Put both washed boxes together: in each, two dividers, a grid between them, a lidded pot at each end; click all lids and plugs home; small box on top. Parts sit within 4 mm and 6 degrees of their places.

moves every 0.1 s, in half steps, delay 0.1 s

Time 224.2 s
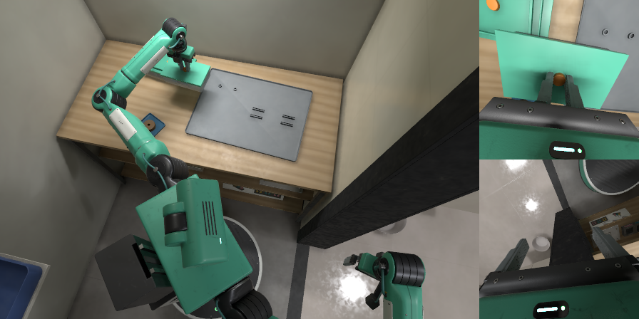C567 R594733260500600500411500545110e579694169 L436760478500600499594500466020e377732414

L443502593503504501500
L446504589503504501500
L455508571
L468512552501502502500
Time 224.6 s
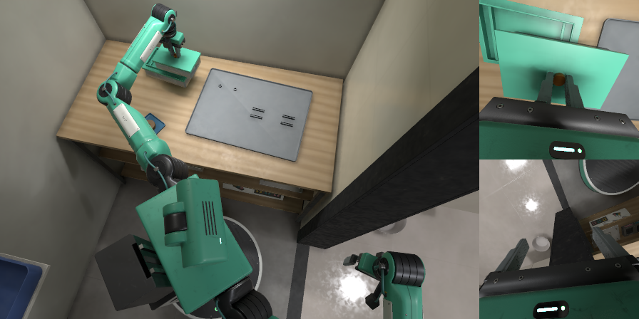C567 R594733260500600500411500545110e579694169 L425760498501600499593499463020e383728419

L482508527
hold
L500498500503500501500
hold
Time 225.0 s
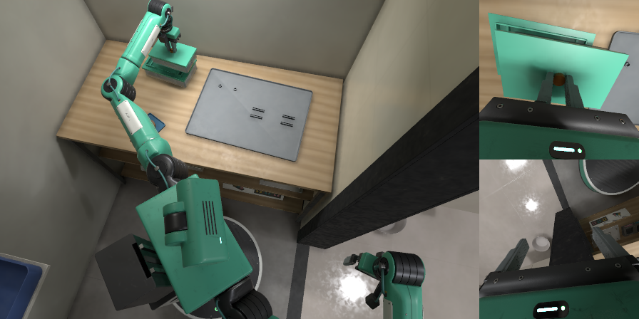C567 R594733260500600500411500545110e579694169 L422762503500600500593500462020e385727420

hold
L486502503497500499500
L473504509496500500500
L464508513495500498500
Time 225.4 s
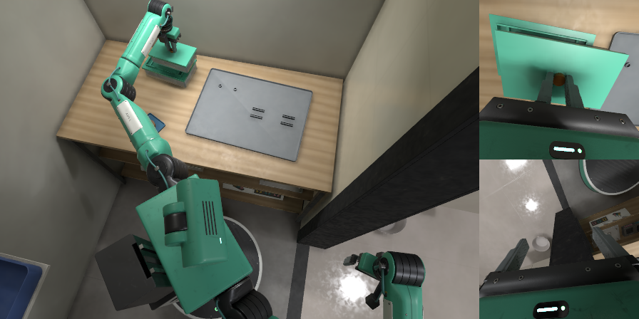C567 R594733260500600500411500545110e579694169 L420763504500600499593499462020e386727421

L460510513495500498500
L465510511496500500500
L475510508496500500500
L487514504
